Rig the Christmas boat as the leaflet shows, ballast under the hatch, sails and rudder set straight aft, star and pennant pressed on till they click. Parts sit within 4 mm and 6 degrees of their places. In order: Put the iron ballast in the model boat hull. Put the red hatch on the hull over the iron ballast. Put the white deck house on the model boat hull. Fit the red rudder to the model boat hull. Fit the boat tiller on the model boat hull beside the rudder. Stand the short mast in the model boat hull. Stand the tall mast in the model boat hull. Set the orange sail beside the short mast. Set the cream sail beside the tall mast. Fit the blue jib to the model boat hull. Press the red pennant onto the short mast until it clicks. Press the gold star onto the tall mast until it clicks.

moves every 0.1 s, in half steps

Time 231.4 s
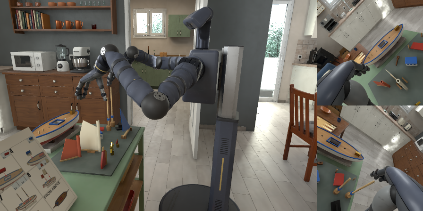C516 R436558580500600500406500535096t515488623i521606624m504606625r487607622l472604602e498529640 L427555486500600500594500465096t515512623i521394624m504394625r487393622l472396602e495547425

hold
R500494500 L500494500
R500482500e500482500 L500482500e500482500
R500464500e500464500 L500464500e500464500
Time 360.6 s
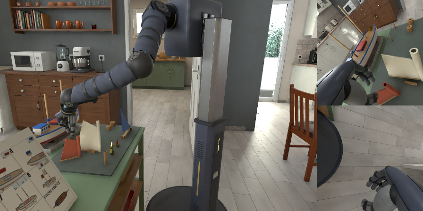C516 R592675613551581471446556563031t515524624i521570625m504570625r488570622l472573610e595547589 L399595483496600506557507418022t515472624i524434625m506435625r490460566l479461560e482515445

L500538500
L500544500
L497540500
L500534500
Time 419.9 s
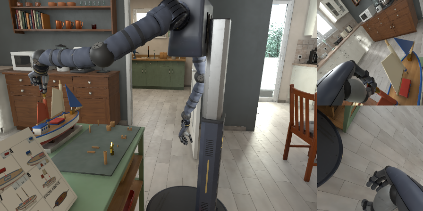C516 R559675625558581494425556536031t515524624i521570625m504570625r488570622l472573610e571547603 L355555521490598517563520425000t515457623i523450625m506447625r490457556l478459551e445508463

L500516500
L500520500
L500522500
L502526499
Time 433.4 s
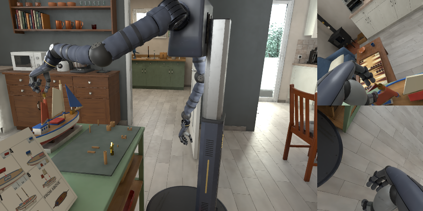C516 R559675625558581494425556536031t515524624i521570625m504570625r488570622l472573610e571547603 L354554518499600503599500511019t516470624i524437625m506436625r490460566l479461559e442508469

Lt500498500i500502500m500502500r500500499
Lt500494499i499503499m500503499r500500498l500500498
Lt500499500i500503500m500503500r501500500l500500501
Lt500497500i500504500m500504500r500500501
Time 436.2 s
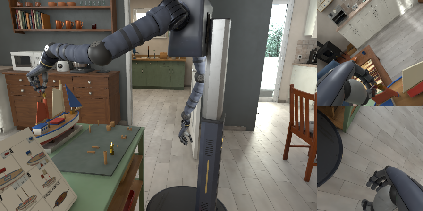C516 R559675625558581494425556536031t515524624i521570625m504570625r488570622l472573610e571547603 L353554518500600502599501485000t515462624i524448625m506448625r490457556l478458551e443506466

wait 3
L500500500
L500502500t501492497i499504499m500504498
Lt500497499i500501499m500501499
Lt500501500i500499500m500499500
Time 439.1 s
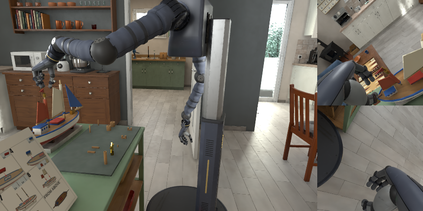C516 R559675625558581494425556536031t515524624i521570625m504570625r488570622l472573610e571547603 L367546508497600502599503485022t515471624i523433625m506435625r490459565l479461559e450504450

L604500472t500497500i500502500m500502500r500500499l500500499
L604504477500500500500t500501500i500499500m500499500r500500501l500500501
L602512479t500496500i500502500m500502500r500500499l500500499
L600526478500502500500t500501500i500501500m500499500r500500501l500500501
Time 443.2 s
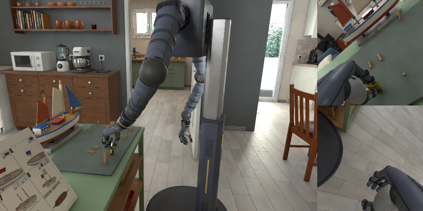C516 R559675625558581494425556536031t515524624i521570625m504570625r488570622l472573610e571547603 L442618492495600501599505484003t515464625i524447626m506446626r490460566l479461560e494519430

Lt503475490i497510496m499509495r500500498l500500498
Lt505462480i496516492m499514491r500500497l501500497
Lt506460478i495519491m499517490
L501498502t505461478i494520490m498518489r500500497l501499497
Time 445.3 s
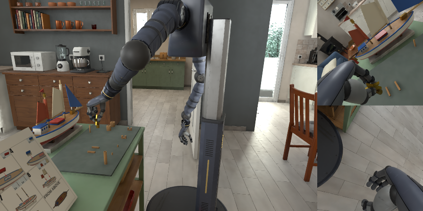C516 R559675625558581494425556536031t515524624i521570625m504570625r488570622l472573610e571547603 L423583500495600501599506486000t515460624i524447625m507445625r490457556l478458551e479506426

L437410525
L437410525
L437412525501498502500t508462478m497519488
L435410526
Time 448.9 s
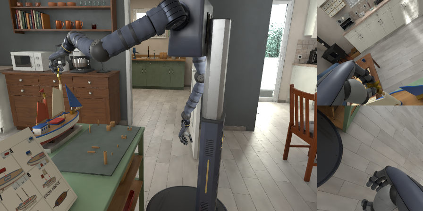C516 R559675625558581494425556536031t515524624i521570625m504570625r488570622l472573610e571547603 L359537558492599507599509494000t516461624i524446626m505446625r490457556l478458551e437505490

L502518499
L503516500m500517491
L500510500
hold
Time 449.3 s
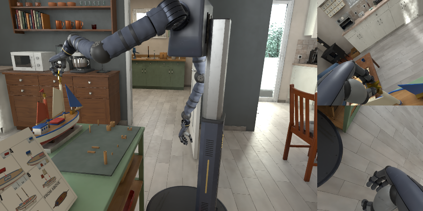C516 R559675625558581494425556536031t515524624i521570625m504570625r488570622l472573610e571547603 L360540558492599507599509494000t516460624i524446626m506446625r490457556l478458551e438506490

hold
hold
L500506500
L500510500
L500516500
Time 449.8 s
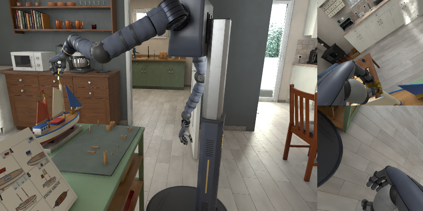C516 R559675625558581494425556536031t515524624i521570625m504570625r488570622l472573610e571547603 L359540558491599507599509494000t517460624i524446626m507446625r490457556l478458551e438506490

L500520500
L500524500t506463479m498517489
L499528498
hold
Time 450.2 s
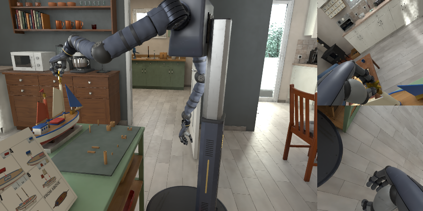C516 R559675625558582494425556536031t515524624i521570625m504570625r488570622l472573610e570547603 L359540558490599508599510494000t516460624i524446626m505446624r490457556l478458551e438507490

hold
L499518496
L499508496
L497500497
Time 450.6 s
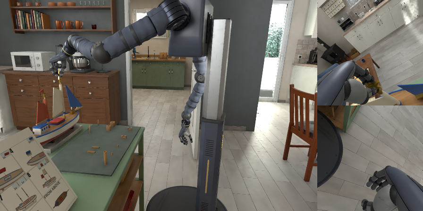C516 R559675625558581494425556536031t515524624i521570625m504570625r488570622l472573610e570547603 L360540558491599507599509494000t516460624i524446626m505446624r490457556l478458551e438507490

L499494498
L502492499
L502494499
hold
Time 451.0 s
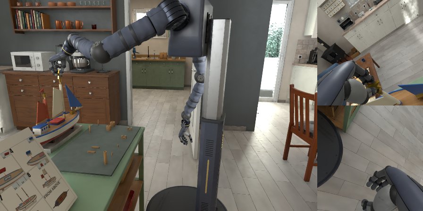C516 R559675625558581494425556536031t515524624i521570625m504570625r488570622l472573610e571547603 L360539558492599507599509494000t516460624i524446626m505446624r490457556l478458551e438506490

hold
L499488498
L499478498t506463479i495522488m500516491
L500472497
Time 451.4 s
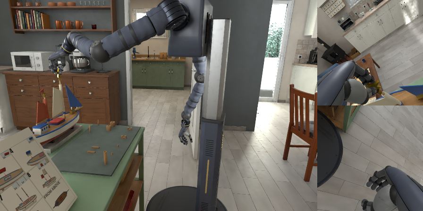C516 R559675625558581494425556536031t515524624i521570625m504570625r488570622l472573610e571547603 L359536557491599507599509494000t516460624i523446626m504446625r490457556l478458551e438505490

L502476499
L502486499
L501496502
hold
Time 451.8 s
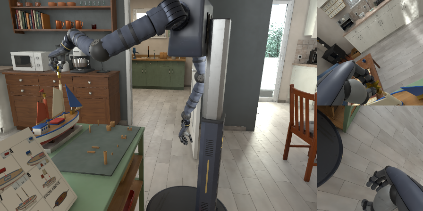C516 R559675625558581494425556536031t515524624i521570625m504570625r488570622l472573610e571547603 L360533557492599507599509494000t515460624i523446625m504446625r490457556l478458551e437504489

hold
L500502500500502500500
L500504500500506500500
L500506500501506502500t505463479i495523488
L498506501501506502500
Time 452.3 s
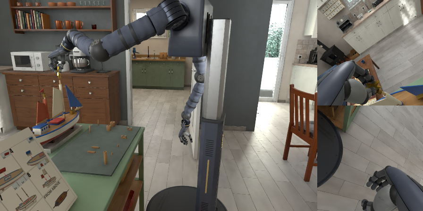C516 R559675625558581494425556536031t515524624i521570625m504570625r488570622l472573610e571547603 L360534557491599507599509491000t515460624i523446625m504446625r490457556l478458551e437505489

L498508501500506500500
L500508500500506500500
L501508502501506502500
L501508502
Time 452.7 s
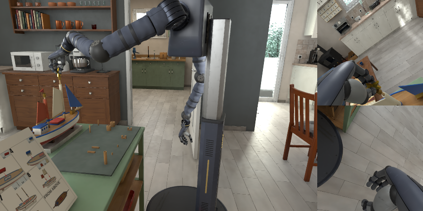C516 R559675625558581494425556536031t515524624i521570625m504570625r488570622l472573610e571547603 L359536558491599508599510487000t515460624i523446625m504446625r490457556l478458551e438506488

L500510500500502500500
L500510500e499498496
L500508500
hold
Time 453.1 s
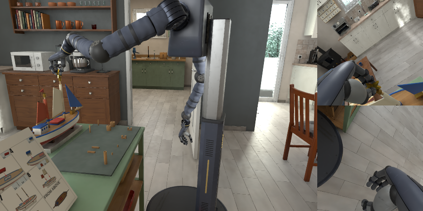C516 R559675625558581494425556536031t515524624i521570625m504570625r488570622l472573610e571547603 L359538558491599508598510486000t515460624i523446625m504446625r490457556l478458551e438506488

hold
hold
L501508502500496500500
L501514502500494500500
L501512502499496498500
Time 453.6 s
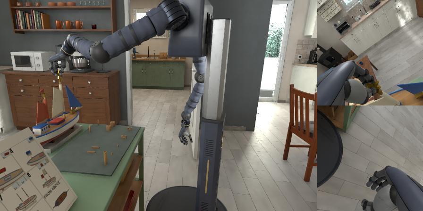C516 R559675625558581494425556536031t515524624i521570625m504570625r488570622l472573610e571547603 L359540558491599508599510488000t515460624i523446625m504446625r490457556l478458551e438506488

hold
Lt505463480i495523488m501517490
hold
L500502500
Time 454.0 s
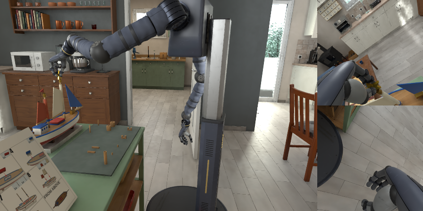C516 R559675625558581494425556536031t515524624i521570625m504570625r488570622l472573610e571547603 L360540558492599507599509489000t515460624i523446625m506446625r490457556l478458551e438506489

L500506500
L500512500
L500518500
L500522500
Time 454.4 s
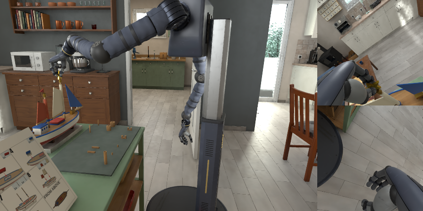C516 R559675625558581494425556536031t515524624i521570625m504570625r488570622l472573610e571547603 L360540558491599508599510489000t515460624i523446625m506446625r490457556l478458551e438507489

L499526498
L499530498m499516491
L499530498
Lt506462478i496520490m499518489
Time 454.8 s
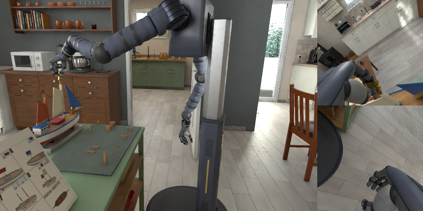C516 R559675625558582494425556536031t515524624i521570625m504570625r488570622l472573610e571547603 L360540558490599508599511489000t515460624i523446625m506446625r490457556l478458551e438507489

hold
hold
L499522498
L497514497
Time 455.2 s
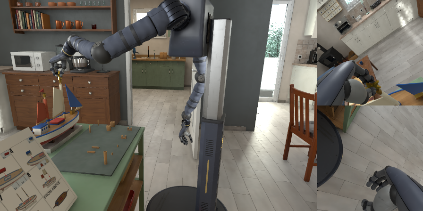C516 R559675625558582494425556536031t515524624i521570625m504570625r488570622l472573610e571547603 L360540558491599508599510489000t515460624i523446625m505446625r490457556l478458551e438507489

L497508497
L497502497
L499496498
L500492500
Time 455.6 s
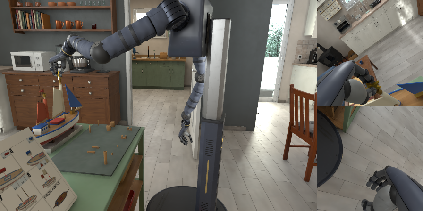C516 R559675625558581494425556536031t515524624i521570625m504570625r488570622l472573610e571547603 L359540558492599507599509489000t515460624i523446625m505446625r490457556l478458551e438507489

hold
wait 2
L500498500
hold
hold
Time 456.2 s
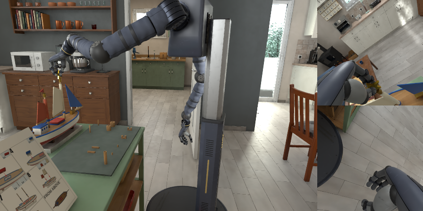C516 R559675625558581494425556536031t515524624i521570625m504570625r488570622l472573610e571547603 L359539558492599507599509489000t515460624i523446625m505446625r490457556l478458551e438506489

Lt504468484i497517492m500514492
L502500499500502500500t503474488i497514494m500512494
Lt502478491i496512496m498510495
Lt501481492i495509496m496510495
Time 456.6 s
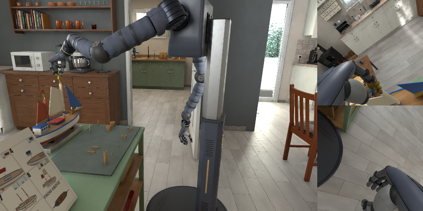C516 R559675625558581494425556536031t515524624i521570625m504570625r488570622l472573610e571547603 L360539558492599508599509488000t515460624i524446626m508444625r490457556l478458551e438506488

L500500500500502500500t502483494i498509497m498509496
L500502500t502484494
L500502500500502500500t502485495i498508497m499508496
L500502500500502500500t502486495i498507497
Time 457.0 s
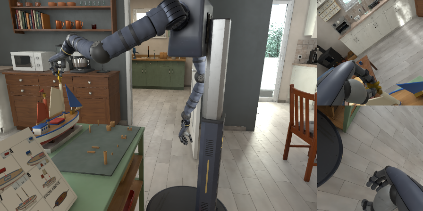C516 R559675625558581494425556536031t515524624i521570625m504570625r488570622l472573610e571547603 L360539558492599508599509486001t515461624i524446626m507445625r490457556l478458551e438506488

L500500500500502500500
L500500500500502500500m499507497
Lt502487495
L500500500501502502500i498507498
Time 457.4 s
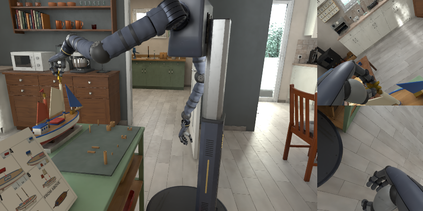C516 R559675625558581494425556536031t515524624i521570625m504570625r488570622l472573610e571547603 L359540558492599508598509485001t515461624i524446626m506445625r490457556l478458551e438506488

Lm500506497
L502502499500502500500t502487496
L502502499500504500500
hold
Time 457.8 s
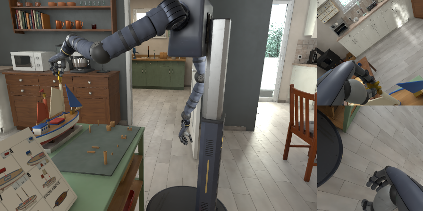C516 R559675625558581494425556536031t515524624i521570625m504570625r488570622l472573610e571547603 L360540558492599508598510483001t515462624i524446626m506445625r490457556l478458551e438507487

L500500500500502500500
L500502500
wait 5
L499502498
hold
hold
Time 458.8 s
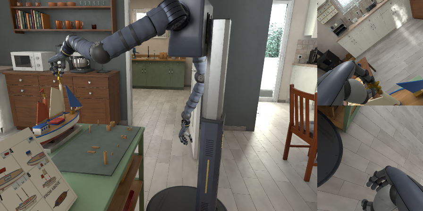C516 R559675625558581494425556536031t515524624i521570625m504570625r488570622l472573610e571547603 L359540558492599508598510482001t515462625i524446626m506445625r490457556l478458551e438507487

hold
L500502500500498500500
L500502500500494500500
L501502502500494500500
L500502500499494498500
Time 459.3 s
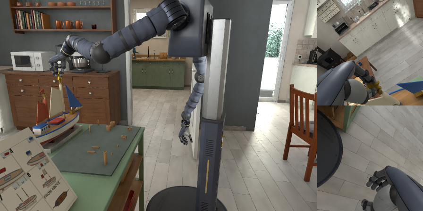C516 R559675625558581494425556536031t515524624i521570625m504570625r488570622l472573610e571547603 L360540558491599508598510486001t515462624i524446626m507445625r490457556l478458551e438507488

L500502500500494500500
L498502501500494500500
Lt503487495i499506497
hold
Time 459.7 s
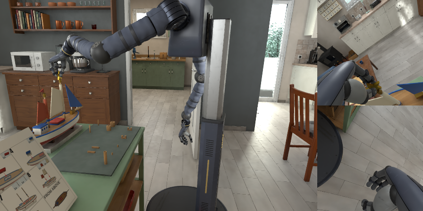C516 R559675625558581494425556536031t515524624i521570625m504570625r488570622l472573610e571547603 L359540558491599508599509489001t516461624i524446626m507445625r490457556l478458551e438507489

hold
L500500500
Lt502491497i499505498m499505498
Lt501497499i499502499m500502499
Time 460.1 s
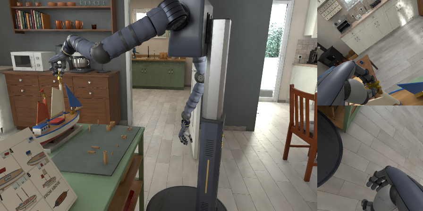C516 R559675625558581494425556536031t515524624i521570625m504570625r488570622l472573610e571547603 L360540558492599508599509489002t516462624i524445626m506445625r490457556l478458551e438507489

Lt500501500i500499500m500499500
Lt500502500i500498500m500498500
Lt500503500i500497500m500496500
Lt500504500i500496500m500495500
Lt500508500i500491500m500491500r500502504l500501504
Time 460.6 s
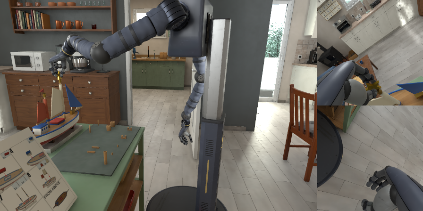C516 R559675625558581494425556536031t515524624i521570625m504570625r488570622l472573610e571547603 L359540558492599508599509489009t516465624i524442626m506441625r490457556l478458551e438507489

Lm500493500l500501503
Lr500502507l501502506
Lt499502500r500500504l500500503
Lr500500502l500500503
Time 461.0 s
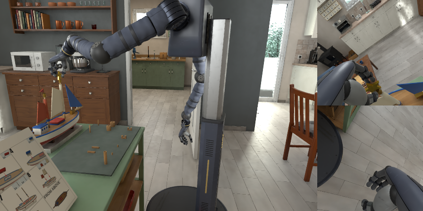C516 R559675625558581494425556536031t515524624i521570625m504570625r488570622l472573610e571547603 L359540558491599508599509489022t516472624i524434626m506434625r490459562l478460556e438507489

Lr500500502l500500502
hold
Lr500500502
Li499500500r500500502l501500501
L500496500
L502480499r500501501
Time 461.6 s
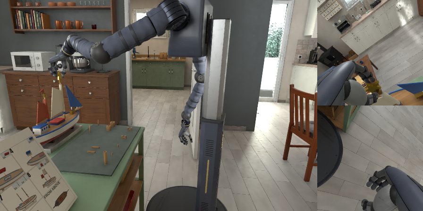C516 R559675625558581494425556536031t515524624i521570625m504570625r488570622l472573610e571547603 L359540558492599508599509489023t515472624i524434626m506434625r490459565l479460559e438507489

L502460499t500504500i500496500m500496500l500501501
L506446495t500513500i500488500m500488500
L518440490t500519500i500482500m500482500e490478482
L540442482t500515500
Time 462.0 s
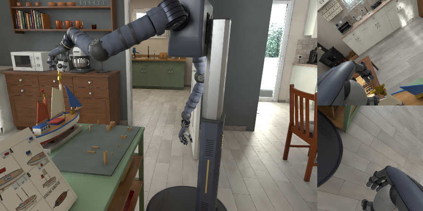C516 R559675625558581494425556536031t515524624i521570625m504570625r488570622l472573610e571547603 L361530557491599508599510489045t515483625i523423626m506423625r490460566l479461560e437503487

L559448474
L568452469
L572454468
L572454468
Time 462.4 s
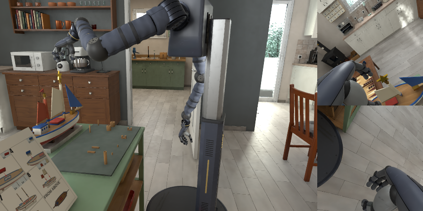C516 R559675625558581494425556536031t515524624i521570625m504570625r488570622l472573610e571547603 L375519551491599508599510489061t515491624i523415626m506415625r490460566l479461560e438503477

L572454470
L568456471
L563460473e502488472
L550468479e502488477
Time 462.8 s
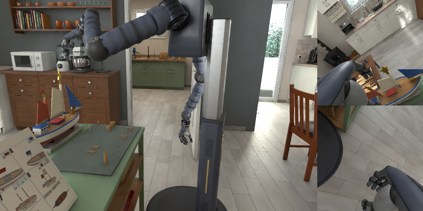C516 R559675625558581494425556536031t515524624i521570625m504570625r488570622l472573610e571547603 L389509545491599508599510489061t515492624i523415626m506415625r490460566l479461560e439502469

L534478484e500490487
L516490494
L504498499
hold
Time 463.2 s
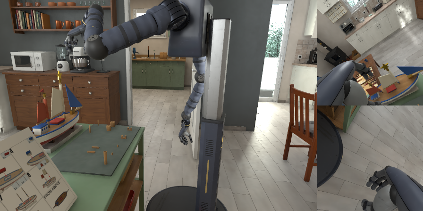C516 R559675625558581494425556536031t515524624i521570625m504570625r488570622l472573610e571547603 L394506543491599508599510489061t515492624i523415626m506415625r490460566l479461560e439501468

hold
hold
hold
hold
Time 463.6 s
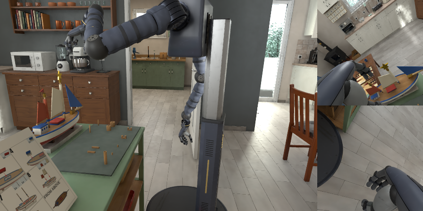C516 R559675625558581494425556536031t515524624i521570625m504570625r488570622l472573610e571547603 L394506542491599508599509489061t515492624i523415626m506415625r490460566l479461560e439501468

hold
hold
hold
hold
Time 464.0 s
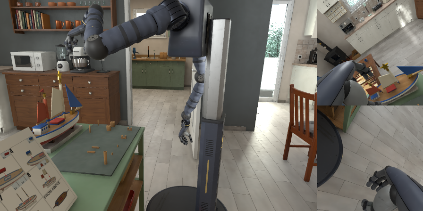C516 R559675625558581494425556536031t515524624i521570625m504570625r488570622l472573610e571547603 L394507543491599508599509489061t515492624i523415626m506415625r490460566l479461560e439501468

done
